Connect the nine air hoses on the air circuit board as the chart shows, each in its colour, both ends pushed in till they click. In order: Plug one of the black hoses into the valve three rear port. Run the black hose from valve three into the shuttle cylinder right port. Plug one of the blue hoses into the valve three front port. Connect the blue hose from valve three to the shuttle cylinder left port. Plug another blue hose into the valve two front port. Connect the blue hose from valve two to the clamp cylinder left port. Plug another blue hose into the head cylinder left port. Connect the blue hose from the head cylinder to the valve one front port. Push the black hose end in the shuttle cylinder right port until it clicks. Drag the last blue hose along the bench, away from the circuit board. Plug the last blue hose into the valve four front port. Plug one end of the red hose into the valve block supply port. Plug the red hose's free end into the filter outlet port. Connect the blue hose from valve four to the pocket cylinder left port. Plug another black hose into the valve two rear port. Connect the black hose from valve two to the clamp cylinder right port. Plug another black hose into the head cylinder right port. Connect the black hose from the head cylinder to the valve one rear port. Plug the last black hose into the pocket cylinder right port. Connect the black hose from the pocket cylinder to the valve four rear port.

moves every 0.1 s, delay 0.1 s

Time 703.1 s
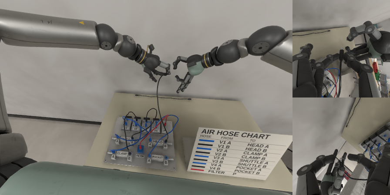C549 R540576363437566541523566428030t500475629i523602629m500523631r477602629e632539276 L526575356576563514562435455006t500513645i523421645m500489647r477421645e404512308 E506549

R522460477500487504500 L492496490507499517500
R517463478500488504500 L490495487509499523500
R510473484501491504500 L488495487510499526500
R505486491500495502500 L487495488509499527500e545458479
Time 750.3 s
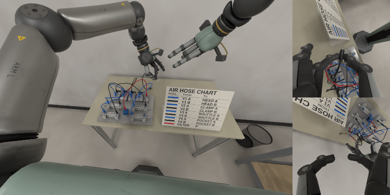C549 R548553359469585542412491453030t500476629i523600631m500523631r477602629e619504273 L512588365535591477444500417007t500513645i523421645m500488646r477413641e438517320 E506549

R502479491495494526500 L498503479513523513500
R501481491497493524500 L497504478513522512500
R500484492498494519500 L495506478514522510500
R499489494499496513500 L494508478516523509500
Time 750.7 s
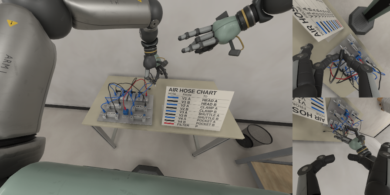C549 R549544356436570531427456448030t500476629i523600631m500523631r477602629e629516268 L510590358511599487419501441007t500513645i523421645m500488646r477413641e445508315 E506549

R497493497500498507500 L493509477517523507500e496484490
L492510477517523506500t500484493i500501500m500524487e494484490
R498499498 L491512478516522505500e492489492
L491516479517523503500e490493494
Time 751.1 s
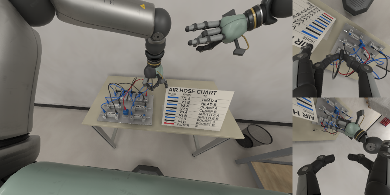C549 R549541355426561527435446446030t500476629i523600631m500523631r477602629e632521266 L508594349499599510404502472007t500513645i523422645m500488646r477413641e442500311 E506549

L490520481516524502500
L488522482516524500500
L487526485514523499500
L485532487512522499500
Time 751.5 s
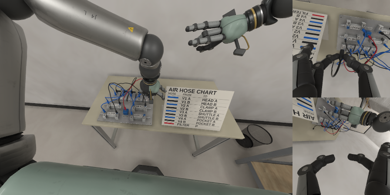C549 R549541354426561527435446446030t500476629i523600631m500523631r477602629e632521266 L504602342504594534400501508007t500513645i523423645m500489646r477413641e436498309 E506549

L485539491509519499500e485521513
L485546495505515499500e487529517
L487550500502511499500e489536519
L491551505501507500500e486548522
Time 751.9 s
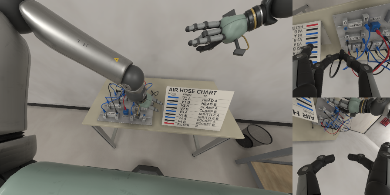C549 R549541355426562527435447446030t500476629i523600631m500523631r477602629e633521266 L499619338516589543407500536007t500513645i523422645m500489646r477413641e430507315 E506549

L494547508500504500500e486553520
L497541509e487550515
L499529508e492541510
L500517504
